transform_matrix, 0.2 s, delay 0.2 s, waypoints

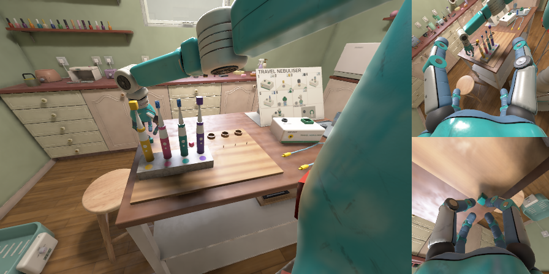R 621 -275 59, 13 -10 -99, 68 73 2, 28, tips 0 -20 123, 20 0 123, 0 21 123, -21 0 123. L 398 173 420, 14 -91 -40, -86 -31 40, 126, tips 0 73 123, 73 0 123, 0 -73 123, -73 0 123. Base. Head -49 33. Camera 135 -67 348, 55 -63 -55, -75 -66 0
right matrix: -0.717 0.685 0.132 0.621 0.678 0.729 -0.099 -0.275 -0.164 0.019 -0.986 0.059; gripper: 0.028; thumb: 0.000 -0.020 0.123; index: 0.020 0.000 0.123; middle: 0.000 0.021 0.123; ring: -0.021 0.000 0.123
left matrix: 0.482 -0.864 0.143 0.398 -0.288 -0.310 -0.906 0.173 0.827 0.396 -0.399 0.420; gripper: 0.126; thumb: 0.000 0.073 0.123; index: 0.073 0.000 0.123; middle: 0.000 -0.073 0.123; ring: -0.073 0.000 0.123
base: 0.000 0.000 0.000
head: -0.854 0.577

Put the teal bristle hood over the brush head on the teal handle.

right matrix: -0.716 0.685 0.134 0.620 0.678 0.728 -0.100 -0.274 -0.166 0.019 -0.986 0.055; gripper: 0.027; middle: 0.000 0.020 0.123; ring: -0.020 0.000 0.123
left matrix: 0.481 -0.865 0.143 0.398 -0.288 -0.310 -0.906 0.174 0.828 0.395 -0.398 0.420
base: -0.001 0.000 -0.001
head: -0.851 0.576
